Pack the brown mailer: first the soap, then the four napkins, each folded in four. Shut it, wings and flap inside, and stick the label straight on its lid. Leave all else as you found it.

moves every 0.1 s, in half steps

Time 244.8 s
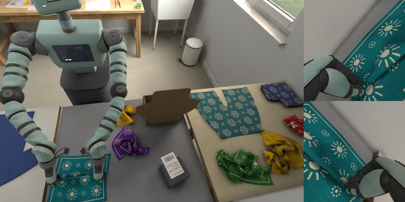C553 R393726289500600500513500401000t512535605i518539605m504541605e342655364 L443728294500600500486500599000t512469606i516457606m504458606e461664386

hold
hold
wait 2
R499490503t505531484i497481489m501489494 L501494508
R499482503t504525488i497484492m501491495 L499486509
R499478504t503522490i498487493m501492496 L501478508
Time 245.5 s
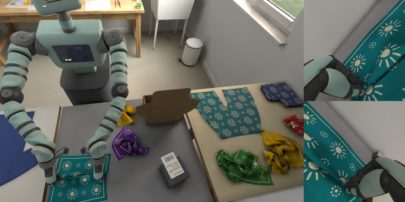C553 R393725289500600500513500401000t512535605i518540605m502540605e342654363 L443727294500600500486500599000t512470606i518458605m504458606e463664386

R499478504t503519492i498488494m502493497 L499474509
R499478504t503517493i498489495m502494497 L499474509e512486498
R499480504t502516494i498489495 L499476509
R498486505t502515495i498490496 L500484506
Rt502514495m500494497
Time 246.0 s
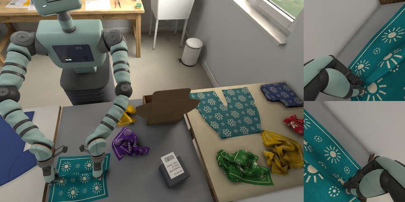C553 R393721289500600500513500401000t512535605i520539604m503541606e340652363 L443722295500600500486500599000t512470606i518458605m504458606e467662386

Ri497493497
hold
Rt503513495
hold
R499492504t502513496 L499492504
R499482504500498500500 L500478506
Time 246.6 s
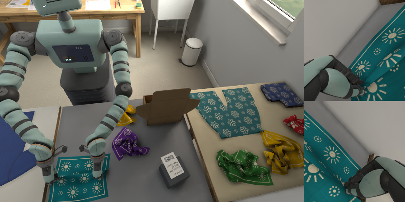C553 R393720289500600500513500401000t511535605i519539605m503541606e339652363 L443721295500600500486500599000t512470606i518458605m504458606e467662386

R499466504 L499462509
R499448504500498500500 L500444513500498500500
R498436507 L499432515
R498432511500498500500 L497428516500498500500
R498432513e483460495 L496428518
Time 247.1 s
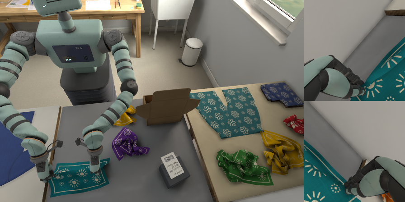C553 R393705290500600500515500401000t511535605i519540605m503541606e334644361 L442705298500600500485500599000t512470606i518458605m504458606e475657387

R497432516e484458497 L497430520
R496434518e483462500 L498434518
R496446518 L497446516
R496462514 L498464513
R498480507 L498482507
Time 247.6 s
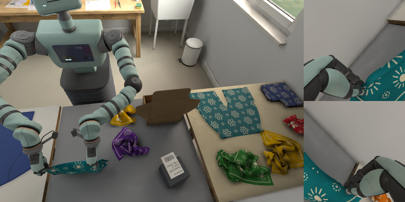C553 R392692294500600500515500401000t511535605i519540605m503541606e329634361 L442692302500600500485500599000t512470606i518458605m504458606e480651387

L499492503
hold
hold
R499496504
hold
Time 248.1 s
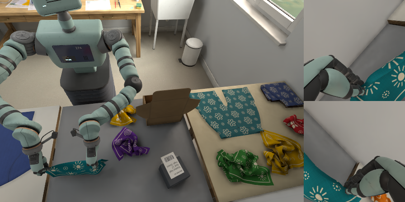C553 R392692294500600500515500401000t511535605i519540605m503541606e328634361 L442692302500600500485500599000t512470606i518458605m504458606e480651387

hold
hold
hold
hold
hold
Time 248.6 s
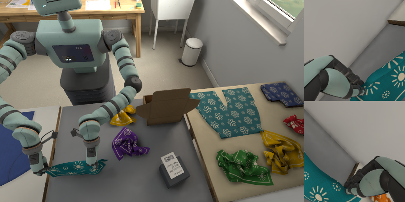C553 R392692294500600500515500401000t511535605i519540605m503541606e328634361 L442692302500600500485500599000t512470606i518458605m504458606e480651387

hold
hold
hold
hold
R498508505 L498508507
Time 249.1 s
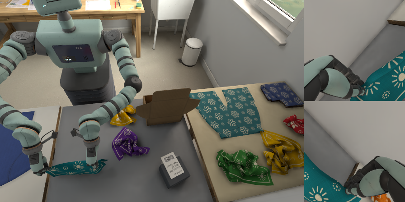C553 R392692294500600500515500401000t511535605i519540605m503541606e328634361 L442692302500600500485500599000t512470606i518458605m504458606e480651387

R495520510 L498518511
R495524521 L496522518
R494522532 L495522529
R494516542 L494518542
R493512551 L493514551
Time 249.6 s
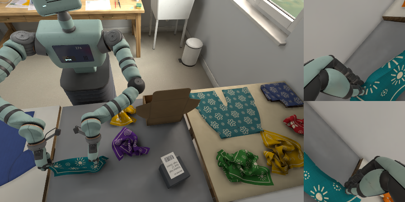C553 R390698301500600500515500401000t511535605i519540605m503541606e324636361 L440698309500600500485500599000t512470606i518458605m504458606e484655390

R492512556 L492512556e527508516
R491514554 L492512556
R493516551 L491514552
R494516549 L494518549
R493518547e486502503 L493518547
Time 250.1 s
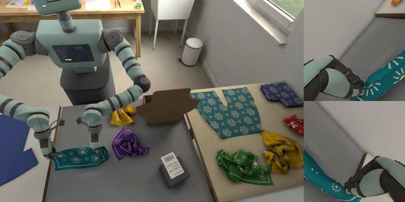C553 R388703315500600500515500401000t511535605i519540605m503541606e317637363 L438703323500600500485500599000t512470606i518458605m504458606e491658395

R491518548 L493518547
R493518547 L493520547
R493520547 L493520547
R493522547 L492520545
R492522545 L492522545
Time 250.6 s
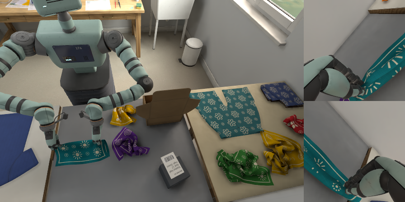C553 R386709326500600500515500401000t511535605i519540605m503541606e313639364 L436709334500600500485500599000t512470606i518458605m504458606e495663400

R492522545 L492522545
R494522544 L494522544
R494524544 L494524544
R494522544 L494524544
R493522547 L492522545e505514513
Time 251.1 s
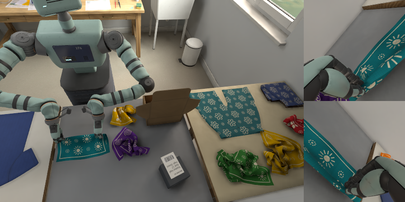C553 R384717339500600500515500401000t511535605i519540605m503541606e311644365 L434717347500600500485500599000t512470606i518458605m504458606e497668405

R493522547 L492522545e503512514
R492522545 L492520545
R492520545 L493520547
R493520547e501518502 L493520547
R495518546e501516502 L492518545
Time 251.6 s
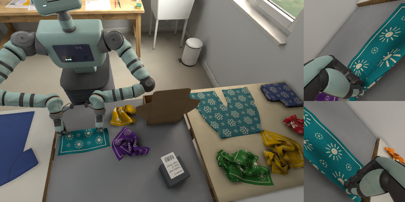C553 R382723351500600500515500401000t511535605i519540605m503541606e310649366 L432723359500600500485500599000t512470606i518458605m504458606e498673409

R496514537e501516504 L494514538
R495510527 L495508527
R497504516 L497504516
hold
hold
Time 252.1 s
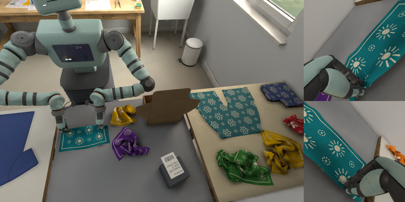C553 R382725356500600500515500401000t511535605i519540605m503541606e310652367 L431725364500600500485500599000t512470606i518458605m504458606e499676412

hold
hold
hold
R500498500 L500498500
hold
L500498500
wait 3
Rt502512496i498493497m501495497 L499498503t501484495i499508497m500504498
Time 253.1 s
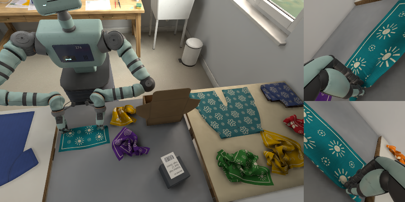C553 R382725356500600500515500401000t511535605i519540605m503541606e310652367 L431725364500600500485500599000t512470606i518458605m504457606e499675412

R499498504t502502498i499503500m501504499 L498498505t501494498i500499500m499496500
R499498509t501487500i500517502m501515500 L499498509t500509499i500484501m499487500
R498498513t502479499i500526501m501522499 L498498513t500517499i500478501m500479499
R496498514t503478499i499525499 L498498513t500519499i500478499m500481499
R496498514t501486499i499515498m500513499 L499496515t500512499i499486498
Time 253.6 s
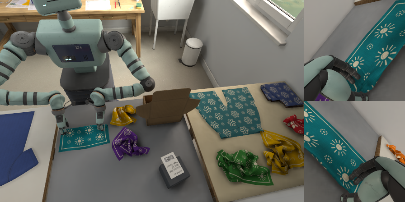C553 R381726358500600500515500401034t513516604i518563606m504562605e310653367 L431725366500600500485500599034t512484605i519438606m504437605e499676413

R497496516t500494500i499505499 L498496518i499494499
R498494520m500502500 L496496518
R498492518 L498492518
R498490518 L497488516
R497478516 L496476514
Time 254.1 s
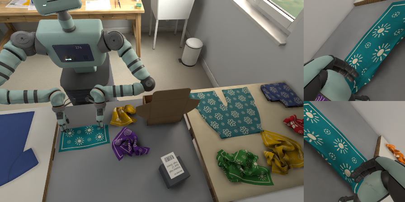C553 R381724363500600500515500401040t513513605i517566605m504565605e310654367 L430724370500600500485500599040t512487604i518434605m503434605e499677414

R498464511 L498464511e502488489
R498462507e500472494 L499462509e502486487
R500468506 L498468507e501490491
R499480504 L499480504e500494494
Le499496496
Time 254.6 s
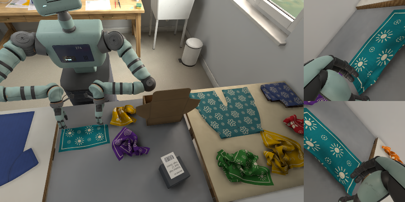C553 R380717364500600500515500401040t513513605i517566605m504565605e309649366 L430717372500600500485500599040t512487604i518434605m503434605e500675412

hold
hold
hold
Re486532513
R501496502e473566526
Re472578535
